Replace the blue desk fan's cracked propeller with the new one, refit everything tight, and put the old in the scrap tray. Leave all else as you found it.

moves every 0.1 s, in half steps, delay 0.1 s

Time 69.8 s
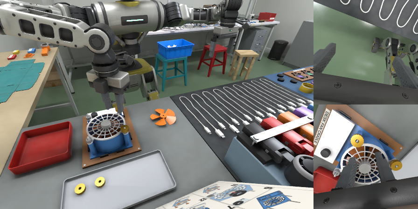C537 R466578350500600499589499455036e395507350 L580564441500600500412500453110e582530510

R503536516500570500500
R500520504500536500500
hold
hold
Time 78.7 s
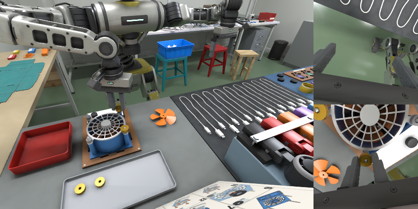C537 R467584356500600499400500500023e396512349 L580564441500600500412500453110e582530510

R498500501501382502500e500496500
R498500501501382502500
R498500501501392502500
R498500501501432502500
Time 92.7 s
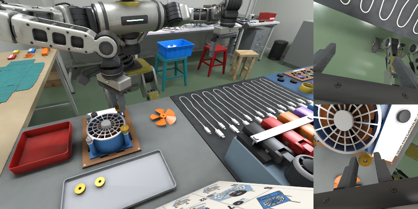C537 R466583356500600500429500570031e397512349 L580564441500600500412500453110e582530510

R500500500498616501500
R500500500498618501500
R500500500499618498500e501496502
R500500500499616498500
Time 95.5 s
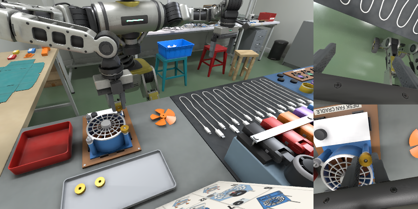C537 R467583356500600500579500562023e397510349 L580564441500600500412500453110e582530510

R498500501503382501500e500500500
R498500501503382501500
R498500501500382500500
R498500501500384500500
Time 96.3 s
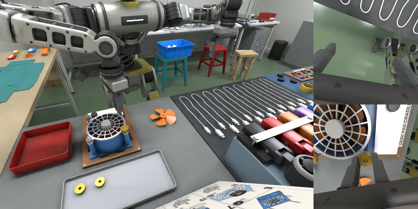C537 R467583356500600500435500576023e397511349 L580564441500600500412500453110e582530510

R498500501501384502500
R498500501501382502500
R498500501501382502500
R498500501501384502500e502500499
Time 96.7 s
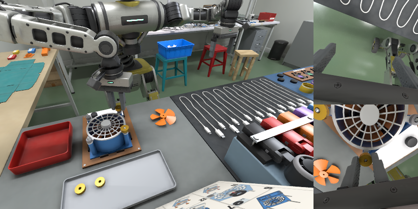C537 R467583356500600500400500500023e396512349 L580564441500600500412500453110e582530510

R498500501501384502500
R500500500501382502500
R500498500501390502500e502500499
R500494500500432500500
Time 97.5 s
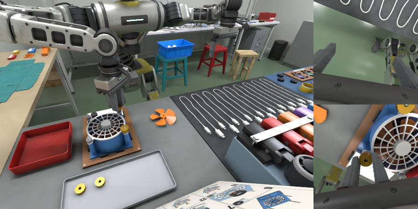C537 R466582356500600500462500408023e396512349 L580564441500600500412500453110e582530511

hold
R500482496500548500500
R502468486500594500500e495482504
R508468459500612500500e497480503
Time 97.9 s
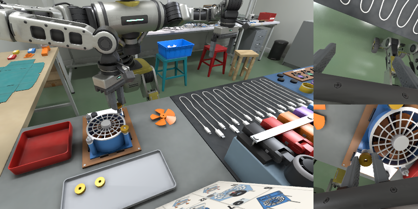C537 R466579355500600500441500419023e396512349 L580564441500600500412500453110e582530510

R512478433500612500500e504488500
R513488413500612500500e514496496
R514496404498614501500e519498494
R513506402498614501500e527498492
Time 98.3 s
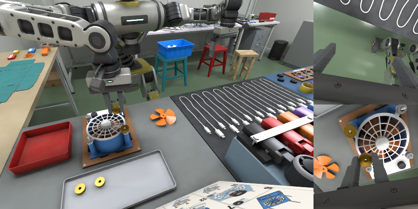C537 R469575338500600501400500500023e399509349 L580564441500600500412500453110e582530510

R514512404498612501500
R514522406498612501500
R513532408498614501500
R512550415497614499500
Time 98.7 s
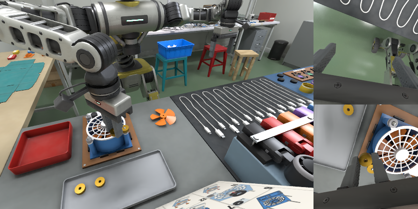C537 R472578320499600501426499567023e405510347 L580564441500600500412500453110e582530510

R511564427497612499500
R507576448498612501500e541528493
R504580470498608501500
R502570486498584501500
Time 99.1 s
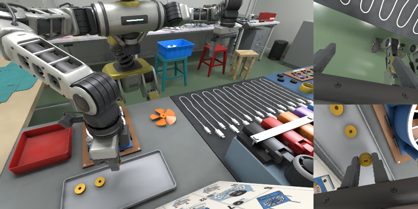C537 R473592306500600501500499600023e415516344 L580564441500600500412500453110e582530510

R500554496498554501500
R500536500498526501500
R500522500
R500510500500502500500
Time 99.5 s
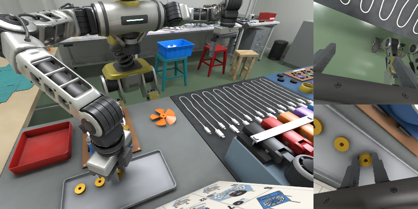C537 R474603305500600500534500594023e419522344 L580564441500600500412500453110e582530511

hold
hold
hold
R500500500500500500514
R500500500500500500512
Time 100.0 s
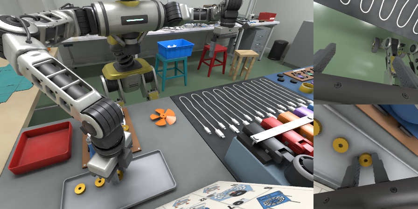C537 R474603305500600500534500594023e419522344 L580564441500600500412500453110e582530511

hold
hold
R500488500500506500500
R500466500500518500500
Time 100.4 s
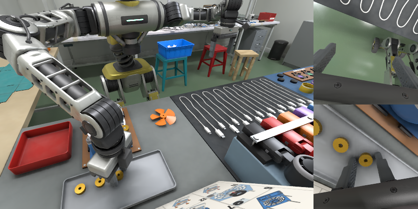C537 R474603305500600500534500594035e419522344 L580564441500600500412500453110e582530511

R501444502500544500500
R501430508500578500500
R503426521500600500500
R503430536498606501500e481444511
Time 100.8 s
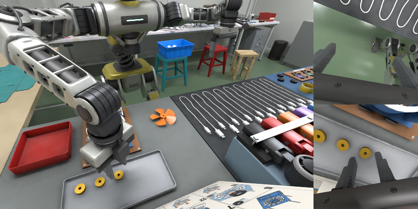C537 R474593306500600500563500578035e416516344 L580564441500600500412500453110e582530511

R503442551498608501500
R505456566501608502500
R505472574503608501500
R506486576500608500500
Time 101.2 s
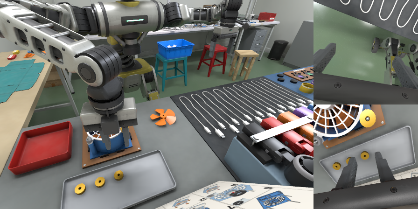C537 R475579318500600500600500500035e411504347 L580564441500600500412500453110e582530510

R505500566500608500500
R503514551500608500500
R503524531500608500500e502502499
R501528513500608500500e505510496
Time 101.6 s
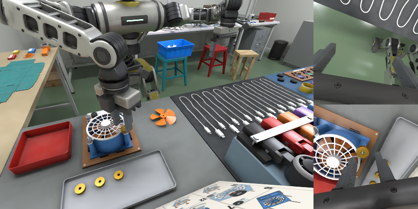C537 R476579330500600499577499436035e410501348 L580564441500600500412500453110e582530510

R501524502502584499500
R500512500502542499500
R500502500500512500500
hold
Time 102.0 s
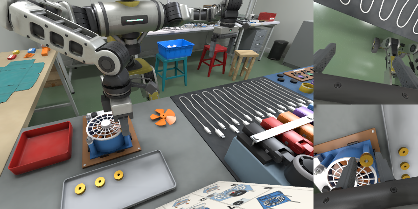C537 R476584332500600500530500404035e411502348 L580564441500600500412500453110e582530510

R500500500
R500500500500494500464
R499500498500482500500
R498502501503454501500
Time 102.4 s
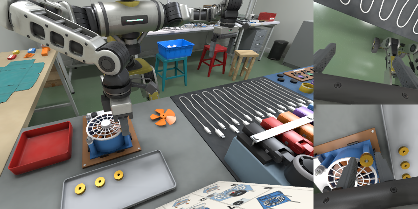C537 R476584332500600499530499405024e411502348 L580564441500600500412500453110e582530510

R498500501503418501500
R498500501500392500500
R498500501500384500500e495508498
R498500501500384500500
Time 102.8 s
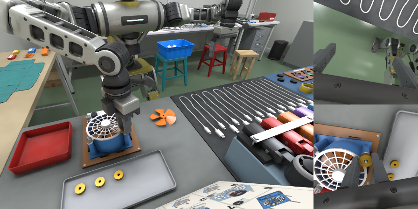C537 R476584332500600500575500434024e410504347 L580564441500600500412500453110e582530510

R498500501500384500500
R500500500502382499500
R500500500502382499500
R500500500500384500500e497508499
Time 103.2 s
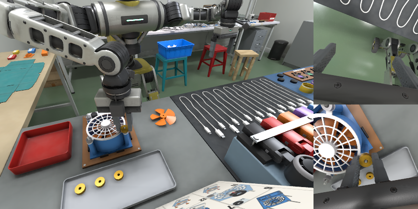C537 R476584332500600500599500513024e409507347 L580564441500600500412500453110e582530511

R500500500500384500500
R500500500500382500500
R500500500502382499500e497506499
R500500500502384499500
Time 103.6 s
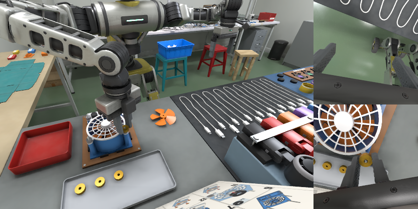C537 R476584332500600500554500584024e408509346 L580564441500600500412500453110e582530511

R500500500502384499500
R501500502502384499500
R501500502502382499500e502504499
R501500502502382499500
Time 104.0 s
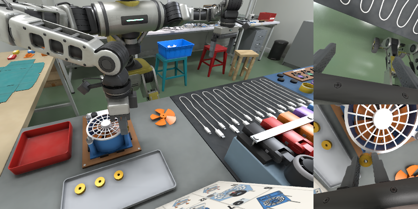C537 R476584332500600499462501592024e407511346 L580564441500600500412500453110e582530510

R499500503503384501500
R499500503503384501500
R499500503503382501500e502504499
R499500503501382502500
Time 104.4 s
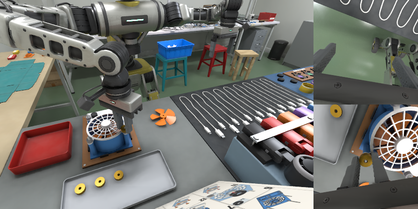C537 R476584332500600499409500541024e407512346 L580564441500600500412500453110e582530510

R499500503501384502500
R499500503503384501500
R496500502503382501500e502502499
R496500502501408502500
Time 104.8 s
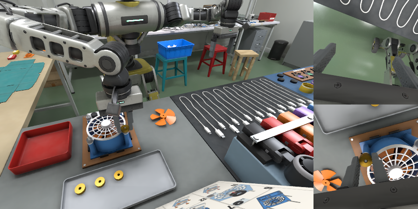C537 R476584332500600500409500458024e407514346 L580564441500600500412500453110e582530510

R499500503500454500500
hold
hold
R499500503501514502515
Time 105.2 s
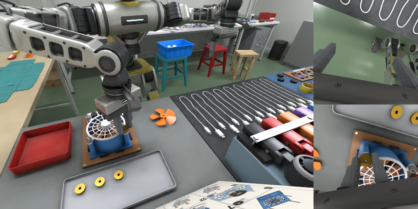C537 R476584332500600500435500424024e407513346 L580564441500600500412500453110e582530510

R499500503501530502507
R498500501500566500500
R499500498500598500500
R499500498500614500500
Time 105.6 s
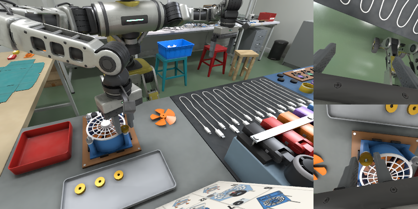C537 R476584332500600500413500451031e407513346 L580564441500600500412500453110e582530510

R500500500498616501500e503490501
R500500500498616501500
R500500500500616500500
R500500500500618500500e503492501
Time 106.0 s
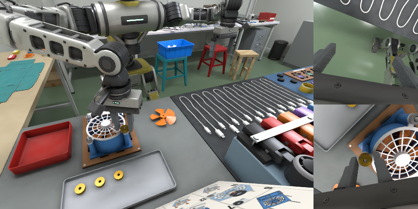C537 R476584332500600500403500523031e407512346 L580564441500600500412500453110e582530510

R500500500498618501500
R503500501498616501500
R500500500500616500500
R500500500500616500500e501488502
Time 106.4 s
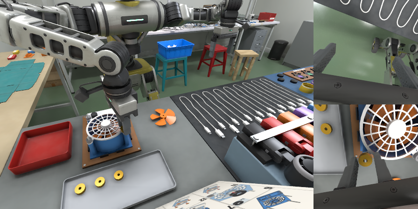C537 R476584332500600500464500593031e408511346 L580564441500600500412500453110e582530511

R500500500498618501500
R500500500498618501500
R500500500500616500500
R500500500500616500500e503486503
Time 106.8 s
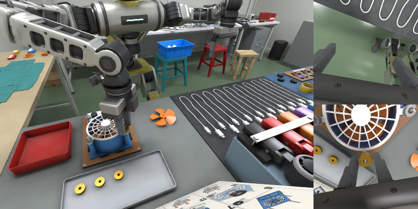C537 R476584332500600500538500593031e408509346 L580564441500600500412500453110e582530511

R500500500498616501500
R500498500498616501500
R500500500500618500500
R500500500500618500500
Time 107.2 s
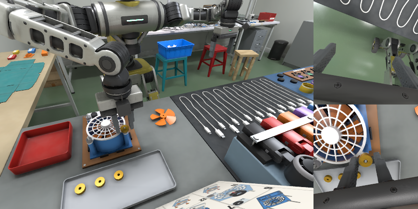C537 R476584332500600500595500532031e409507347 L580564441500600500412500453110e582530511

R500500500498616501500e503486503
R500500500498616501500
R500500500500616500500
R500500500500616500500
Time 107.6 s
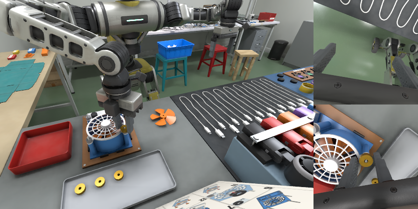C537 R476584332500600500586500449031e410505347 L580564441500600500412500453110e582530510

R500500500500610500500e508486503
R500500500500570500500
R500500500500526500500
hold
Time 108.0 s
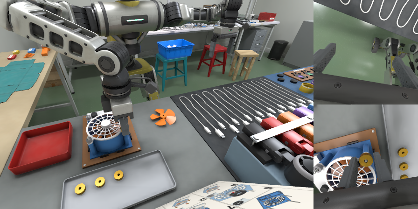C537 R476584332500600500531500405031e410502348 L580564441500600500412500453110e582530510

hold
R500500500500488500469
R500500500500470500500
R499500503500436500500
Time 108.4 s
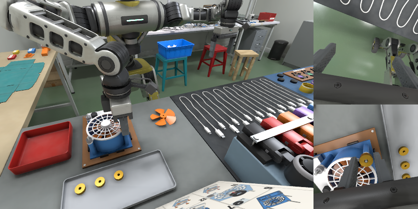C537 R476584332500600500532500405024e410502348 L580564441500600500412500453110e582530510

R498500501500402500500
R498500501500386500500
R498500501500382500500e497508499
R500500500500382500500
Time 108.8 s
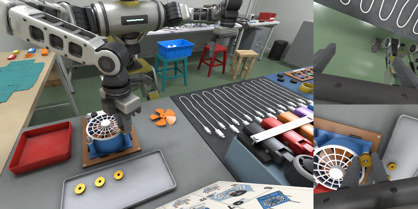C537 R476584332500600500581500442023e409505347 L580564441500600500412500453110e582530511

R500500500500384500500
R500500500503384501500
R500500500503384501500e501508497
R500500500500382500500
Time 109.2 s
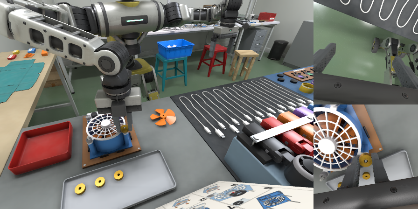C537 R476584332500600500594500534023e409508347 L580564441500600500412500453110e582530510

R500500500499382498500
R500500500500384500500
R500500500502384499500e496504500
R500500500502382499500
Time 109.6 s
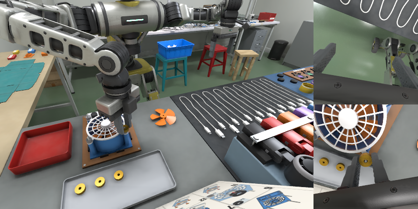C537 R476584332500600500535500594023e408509346 L580564441500600500412500453110e582530510

R500500500500382500500
R501500502500384500500
R501500502502384499500
R499500503502382499500e500502500
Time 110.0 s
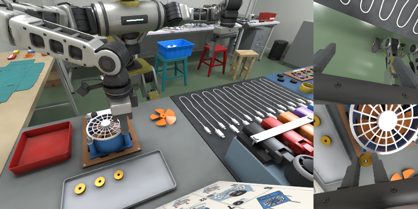C537 R476584332500600499462500592023e407511346 L580564441500600500412500453110e582530510

R498500501502382499500
R498500501501384502500
R499500503501384502500
R499500503500384500500
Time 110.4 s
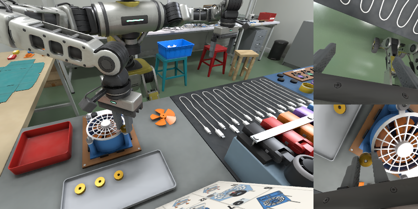C537 R476584332500600500405500531023e407512346 L580564441500600500412500453110e582530510

R499500503503382501500e502502499
R498500501503382501500
R500500500500392500500
R500500500500432500500
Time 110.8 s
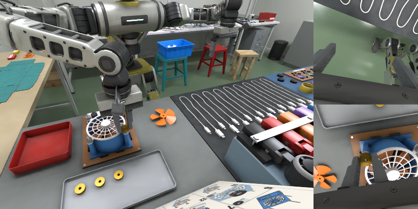C537 R476584332500600500415500448022e407513346 L580564441500600500412500453110e582530510

R500500500500474500500
hold
hold
R500500500500512500514
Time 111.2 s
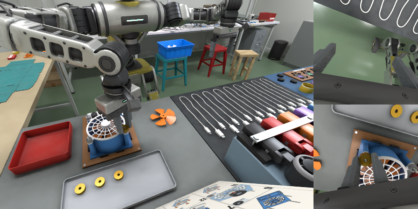C537 R476584332500600500434500425022e406514346 L580564441500600500412500453110e582530510

R500500500500530500509
R500500500500564500500e503490501
R500500500500596500500
R502498499500614500500
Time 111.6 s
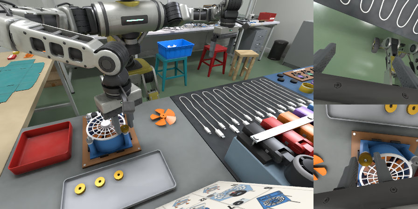C537 R476584332500600500418500443031e407513346 L580564441500600500412500453110e582530510

R500500500500618500500
R500500500498616501500
R500500500498616501500e503490501
R500500500500616500500
